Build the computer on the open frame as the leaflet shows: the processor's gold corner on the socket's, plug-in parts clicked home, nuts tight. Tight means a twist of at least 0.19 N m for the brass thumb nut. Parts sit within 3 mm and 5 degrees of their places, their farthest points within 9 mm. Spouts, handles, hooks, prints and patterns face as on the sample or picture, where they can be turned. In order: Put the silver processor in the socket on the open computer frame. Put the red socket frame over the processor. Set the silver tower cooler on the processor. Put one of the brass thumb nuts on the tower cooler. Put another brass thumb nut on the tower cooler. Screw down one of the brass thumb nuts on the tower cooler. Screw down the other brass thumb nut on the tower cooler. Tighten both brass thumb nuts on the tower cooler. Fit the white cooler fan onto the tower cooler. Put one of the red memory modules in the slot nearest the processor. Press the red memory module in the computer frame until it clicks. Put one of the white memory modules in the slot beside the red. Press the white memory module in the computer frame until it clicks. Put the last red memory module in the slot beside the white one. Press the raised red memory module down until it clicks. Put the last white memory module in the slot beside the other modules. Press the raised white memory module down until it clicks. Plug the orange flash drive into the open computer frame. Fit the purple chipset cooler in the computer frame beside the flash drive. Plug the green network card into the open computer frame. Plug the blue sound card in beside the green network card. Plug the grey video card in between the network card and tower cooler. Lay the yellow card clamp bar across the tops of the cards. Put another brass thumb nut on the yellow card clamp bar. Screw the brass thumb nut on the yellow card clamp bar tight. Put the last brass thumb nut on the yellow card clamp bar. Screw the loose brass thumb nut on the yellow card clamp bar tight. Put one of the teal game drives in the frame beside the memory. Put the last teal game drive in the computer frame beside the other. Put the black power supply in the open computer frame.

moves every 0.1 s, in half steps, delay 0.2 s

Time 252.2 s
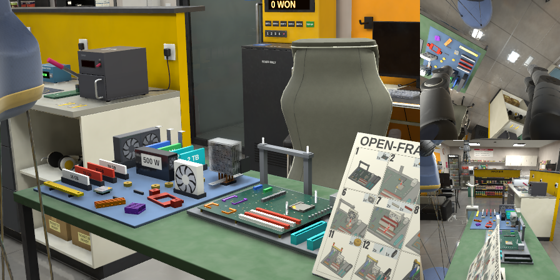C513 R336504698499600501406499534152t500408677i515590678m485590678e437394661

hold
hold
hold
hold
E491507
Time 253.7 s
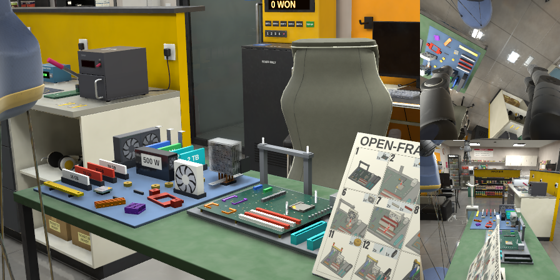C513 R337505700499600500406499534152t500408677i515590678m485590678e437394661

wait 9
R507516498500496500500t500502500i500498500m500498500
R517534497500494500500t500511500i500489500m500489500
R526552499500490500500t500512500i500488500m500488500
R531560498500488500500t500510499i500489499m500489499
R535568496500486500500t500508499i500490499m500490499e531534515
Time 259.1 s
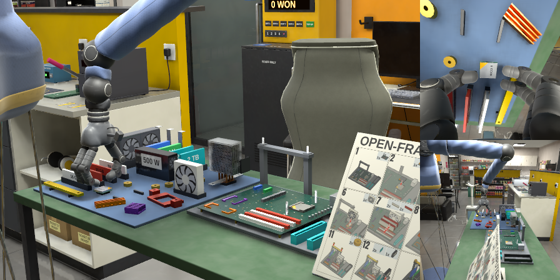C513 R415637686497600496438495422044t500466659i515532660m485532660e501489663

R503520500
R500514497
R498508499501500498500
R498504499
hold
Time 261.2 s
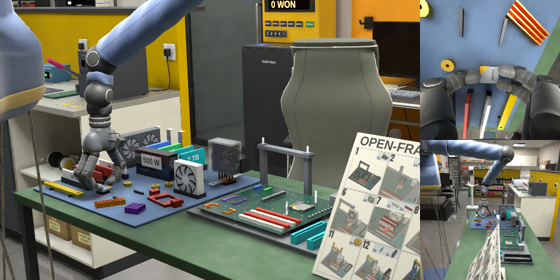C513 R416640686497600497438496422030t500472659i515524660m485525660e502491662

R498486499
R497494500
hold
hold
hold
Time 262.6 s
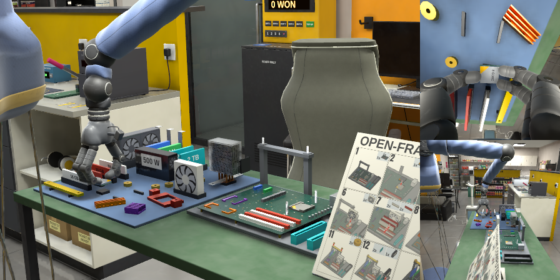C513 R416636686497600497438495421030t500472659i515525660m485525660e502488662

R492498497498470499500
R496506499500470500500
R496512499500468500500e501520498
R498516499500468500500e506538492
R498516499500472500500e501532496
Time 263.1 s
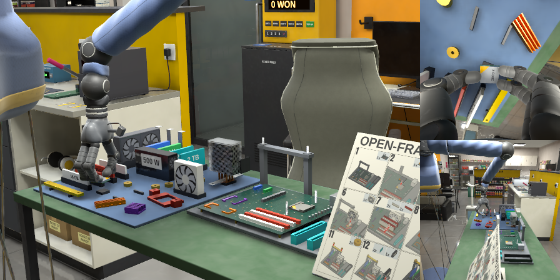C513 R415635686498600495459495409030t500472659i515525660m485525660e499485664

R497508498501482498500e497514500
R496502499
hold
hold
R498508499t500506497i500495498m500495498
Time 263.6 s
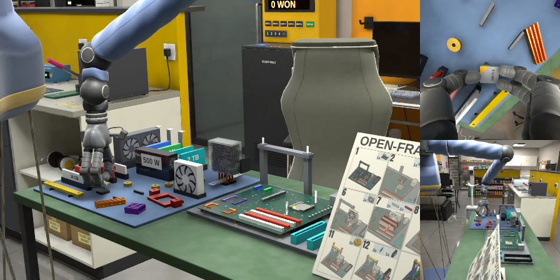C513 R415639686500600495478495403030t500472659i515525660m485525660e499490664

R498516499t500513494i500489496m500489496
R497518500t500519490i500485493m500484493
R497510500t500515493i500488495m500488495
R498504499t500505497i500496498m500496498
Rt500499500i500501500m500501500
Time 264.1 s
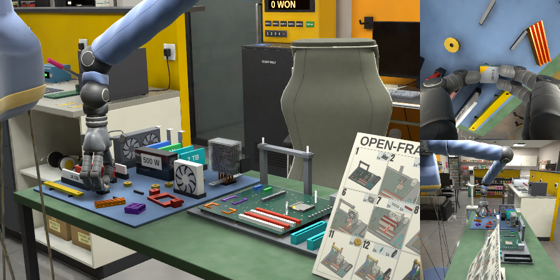C513 R415642687500600495477495403030t500472659i515524660m485524660e498492664

Rt500497500i500502500m500502500
Rt500496500i500504500m500504500
Rt500495500i500505500m500505500
Rt500497500i500505500m500505500
hold
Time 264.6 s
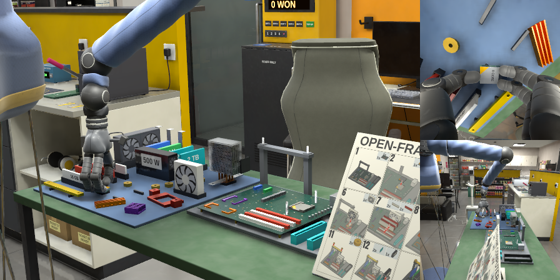C513 R415642687500600495477495403035t500469658i515527660m485527660e498493664

R497494498
R500474497500492500500
R504456495500482500500
R505450494502460501500t500501500
R504456491502440501500t500499500i500501499m500501499
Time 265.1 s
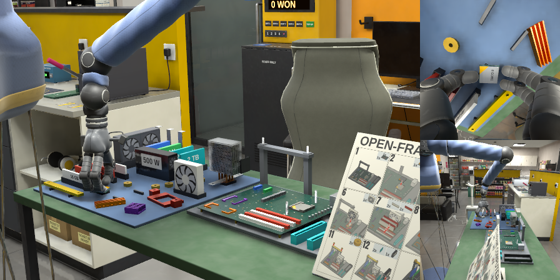C513 R415641686500600495480495402042t500467658i515531661m485531660e499492664

R501458496502430501500e509474494
R496458499500428500500i500501500m500501500e508480496
R493460502503428500500
R492466504503430500500
R492490504502430501500
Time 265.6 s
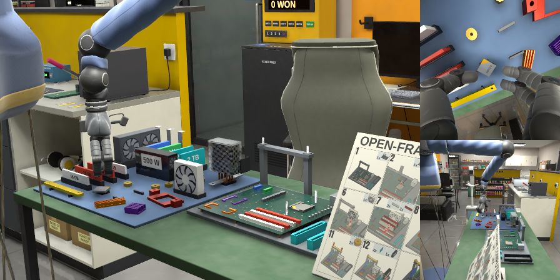C513 R416628686501600497536497407043t500466658i515532660m485532660e500481664

R493518502499428502500
R496536502500428503500
R496540502502430501500e510548493
R498542499502436501500e508548493
R500540497502446501500e501530498
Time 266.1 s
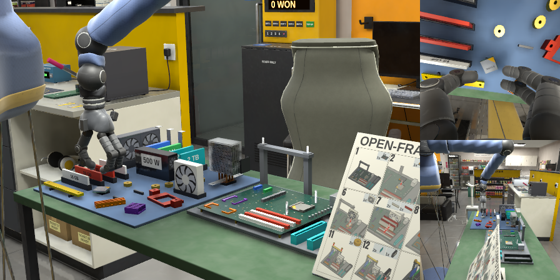C513 R415630687501600499585499448044t500466658i515532660m485532660e498482665

R498522499502468501500e500510500
Re501506498
hold
hold
R496510499e506520495
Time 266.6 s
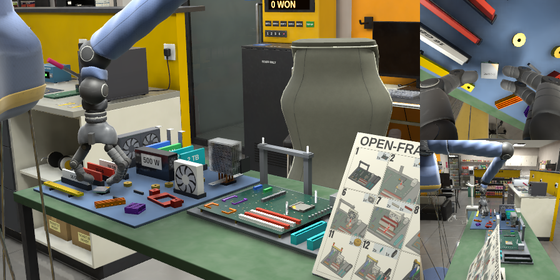C513 R415637687500600500597500478044t500466658i515532660m485532660e498485665

R496522499e509536492
R497522498e511540488
R498512499e512534487
Re511526488
hold
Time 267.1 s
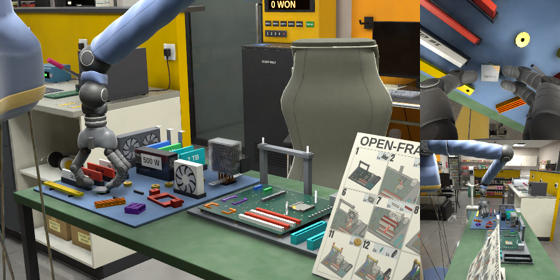C513 R415641687500600500597500477044t500466658i515532660m485532660e499491664

hold
Rt500506500i500496500m500496500
Ri500495500m500495500
Rt500505500i500495500m500495500
Rt500503500i500495500m500495500
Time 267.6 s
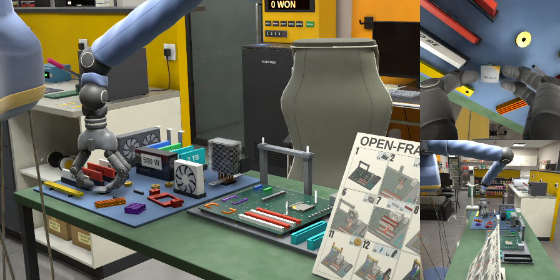C513 R415642687500600500597500477042t500467658i515532660m485532660e500494663

Rt500502500i500495500m500495500
Rt500502500i500495500m500495500
Rt500498500i500499500m500499500
Rt500501499i500499499m500499499
Rt500503498i500498498m500498498
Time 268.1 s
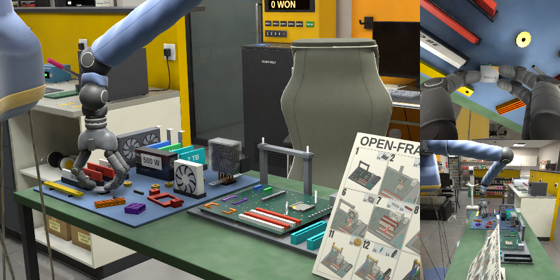C513 R415642687500600500597500477030t500471659i515524661m485524660e500494663

Rt500504499i500496499m500496499
R497494500i500496499m500496499
R498488499
R497482498t500504498
R497474498
R497472500
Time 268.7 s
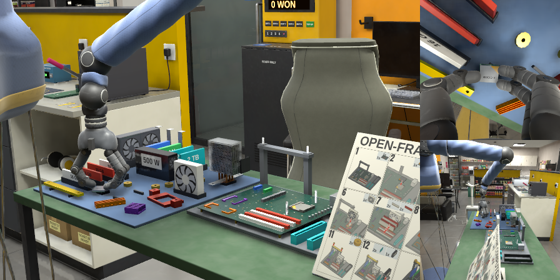C513 R415640687500600500597500477030t500471659i515524660m485524660e500492663

R497480500
hold
R497496498
hold
R500492497500502500500
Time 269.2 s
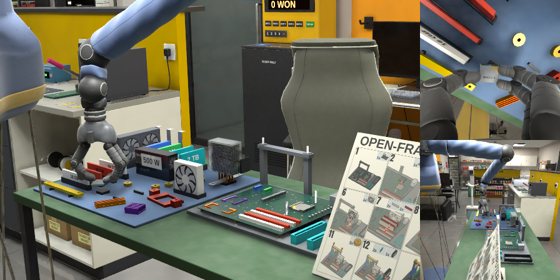C513 R415636687500600500597500477030t500471659i515524660m485524660e501490663

R509472494500514500500
R522448487501528498500
R549438474501542498500e558464455
R571442461500554500500e577462435
R587452452500564500500e590472418
R592462449498570499500e588482411
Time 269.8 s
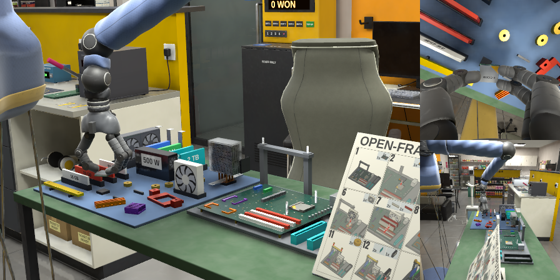C513 R422626683500600501589500455030t500471659i515524660m485524660e512483654

R595468448498574499500e589486402
R594474450498576499500e585488398
R592480449498578499500e578494394
R591480450498580499500e572492392
R588486451498578499500e565498391
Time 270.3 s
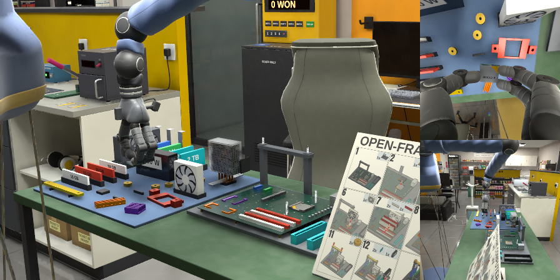C513 R445618671500600501549500413030t500471659i515524660m485524660e530479634

R588488451500580500500
R586496451498578499500
R587498452500578497500e545502392
R588502455500578497500e539502392
R588504458500580497500e535504392
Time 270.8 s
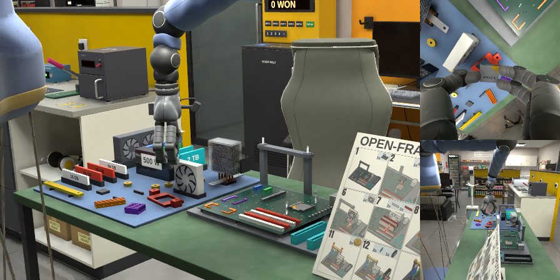C513 R472616657500600500472500404030t500471659i515524660m485524660e549479599

R590504459498580499500e531506391
R590502459500580500500e523502391
R590504459501578498500
R596500461500580497500
R596502461498578499500
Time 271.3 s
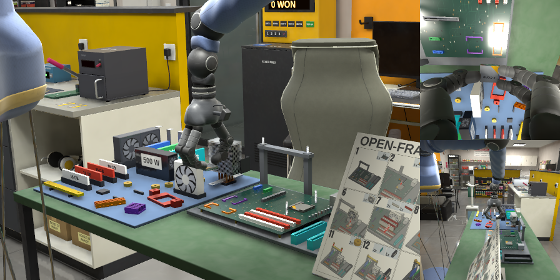C513 R496617646500600500415500447030t500471659i515524660m485524660e556480570

R599502464498578499500
R603504461500578497500
R600508462500576497500
R603516461501574498500e498502432
R599526463501570498500e498500446
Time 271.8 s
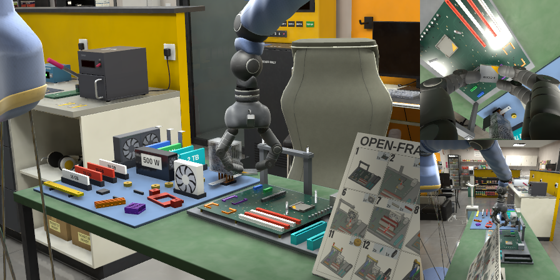C513 R520619637500600499400500509030t500471659i515524660m485524660e557481551

R584540467501560498500
R566552474500550497500
R540554482500538497500
R518546493501526498500
R502526497501512498500
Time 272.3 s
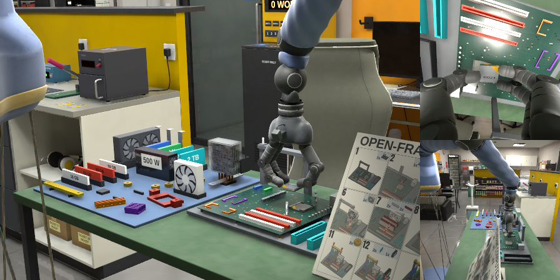C513 R545630627500600499425500566030t500471659i515524660m485524660e557484540

hold
hold
R498496499500500500500
hold
hold
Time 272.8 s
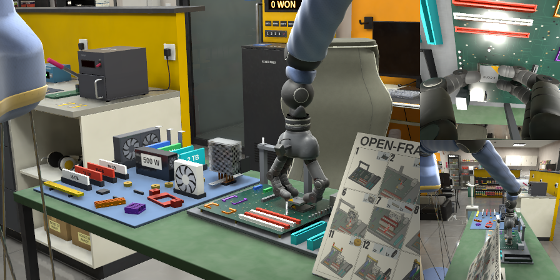C513 R547635627500600499431501572030t500471659i515524660m485524660e557485540

hold
hold
R496494499
hold
hold
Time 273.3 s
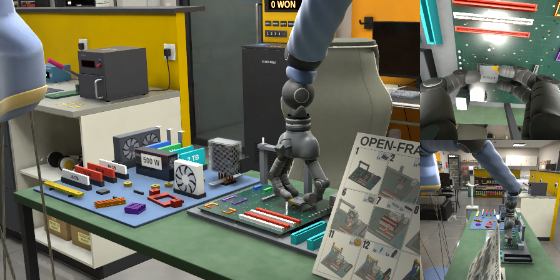C513 R547635627500600499431500572030t500471659i515524660m485524660e557485540

R497496500
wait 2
R503500500
R509504502503502500500
R509506502
R503504500
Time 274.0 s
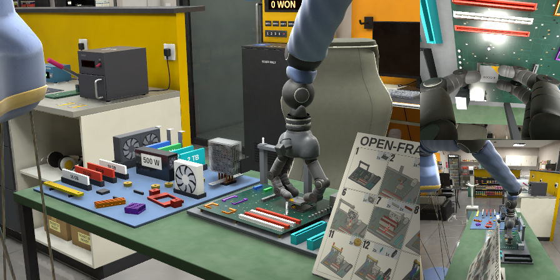C513 R548635627500600500431500573030t500471659i515524660m485524660e557485541

R497504500
R496506499
R497506498
R497504498
hold
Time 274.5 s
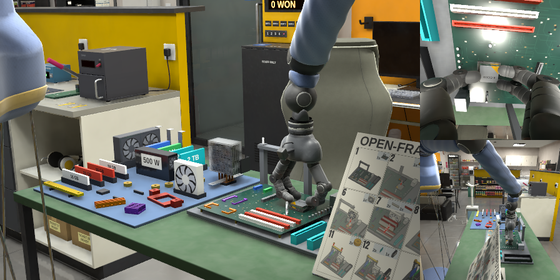C513 R548638628500600500431500573030t500471659i515524660m485524660e557486541

hold
R498498499
hold
Rt500504498i500498500m500498500
Rt500501499i500499500m500499500
Rt500499500i500501500m500501500
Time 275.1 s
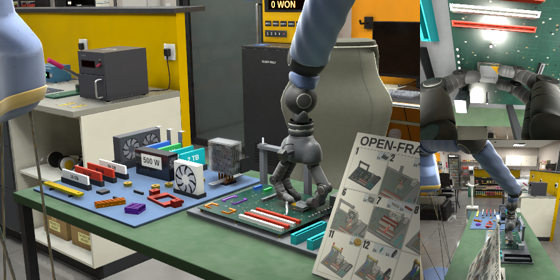C513 R548638627500600500431500573030t500471659i515524660m485524660e557486541

Rt500497500i500502499m500502499
Rt500496500i500504499m500504499
Rt500496500i500507500m500507500
Rt500498500
hold
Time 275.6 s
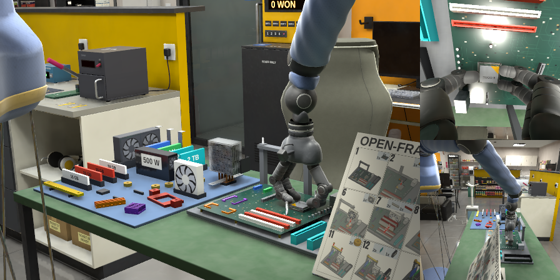C513 R548638628500600500431500573036t500468659i515526660m485526660e557486541

R498494499
R498478499500498500500t500501500
R496458499500492500500
R492440501500480500500
R486428502500468500500t500496501i500504501m500504501e500478480
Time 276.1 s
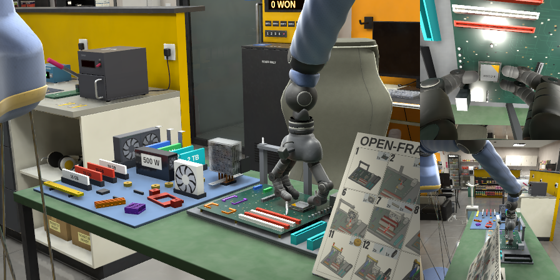C513 R549634628500600500430500571041t500467658i515531660m485531660e557485539

R478424506500460500500t500493507i500512513m500512513
R466424512498454499500t500483517i500518518m500518518
R449436515498448499500t500478515i500524514m500524514
R437450521500444500500t500475509i500525506m500525506
R427468521499442502500t500475503i500526501m500526501
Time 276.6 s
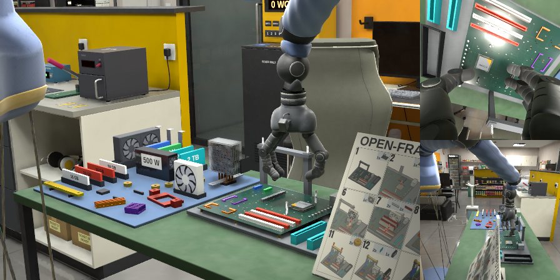C513 R543618630500600501411500545070t500455671i515547675m485547675e557481535

R425480524499442502500t500474500i500523500m500523500
R424486526499442502500e505492551
R425490524499442502500e502490554
R428488524500444500500
R429488522500442500500m500501500
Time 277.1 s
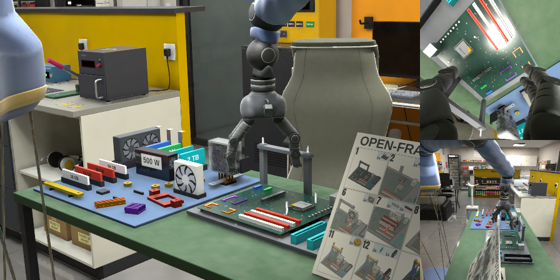C513 R523611637499600500401499489141t500418677i515581678m485581678e557478546

R431488523499442502500t500499500
R432488525499442502500
R432486525499444502500e496490556
R432484525500444500500e496488556
R431484526500442500500e493492564
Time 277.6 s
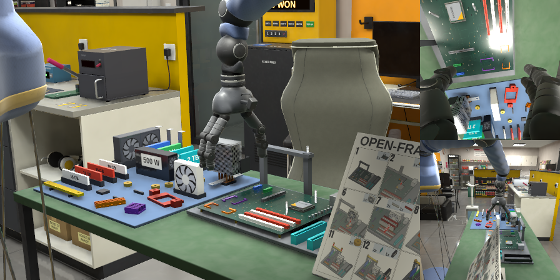C513 R506609643499600499420499440143t500416677i515581678m485582678e557477562

R434488526499442502500e490494567
R434492529499442502500e488492571
R431496529500444500500
R429502529500444500500
R429502532502442501500
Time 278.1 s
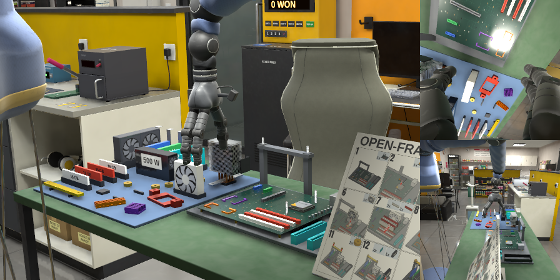C513 R490607650500600498457498410143t500416677i515581678m485582678e555474578

R429510532499442502500e478502578
R430516531499444502500
R430526531500444500500
R434538529500446500500
R446550523500448500500e470528567
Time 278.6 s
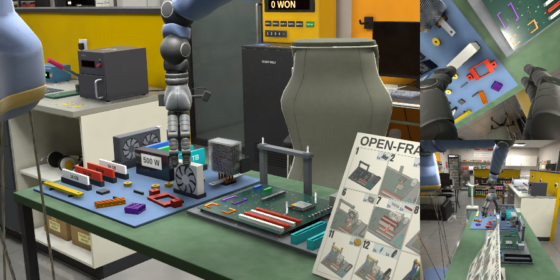C513 R471611659501600498513498401143t500416677i515581678m485582678e546476605

R458560516502452501500e475530551
R476558509502462501500
R485554504502470501500
R492544501502476501500
R496534499500482500500
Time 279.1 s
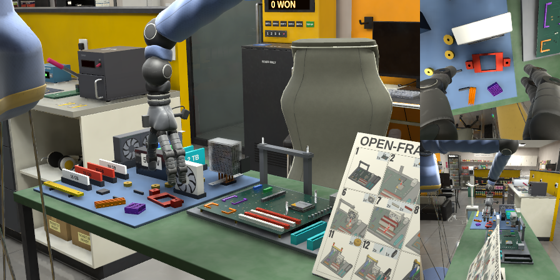C513 R462626664501600498550498414143t500416677i515581678m485582678e539484619

R497516500
hold
hold
hold
R498514499
R500532500
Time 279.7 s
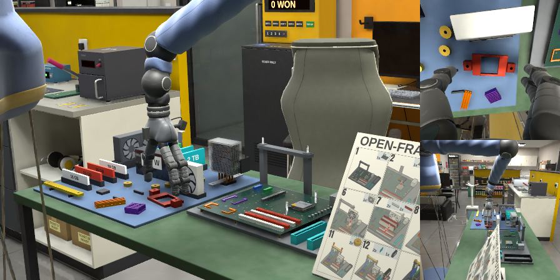C513 R461631664501600498557498418143t500416677i515581678m485582678e538487621

R498534499502500501500
R497524500
R497516498
R497508498
hold
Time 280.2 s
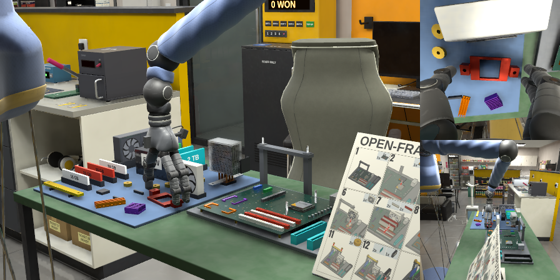C513 R461638664501600498557498418143t500416677i515581678m485582678e538491621

R497500500
Rt500505500i500496500m500496500
Rt500506500m500495500
Ri500496500
Rt500502500i500496500m500496500
